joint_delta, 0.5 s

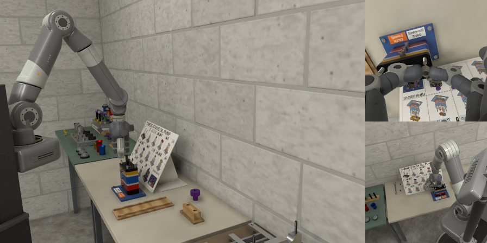R joints 10 24 -13 128 7 35 -84, 450 -142 173, 2 4 -100, 78 63 4, 8, tips 0 -17 157, 30 94 177, 0 14 159, -30 96 176. Torso joints 868. Base. Camera -707 -1123 645, 86 47 -21, 48 -88 -3

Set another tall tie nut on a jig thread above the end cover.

R510523512504523468501492t500505498i500500500m500491496 B500500500
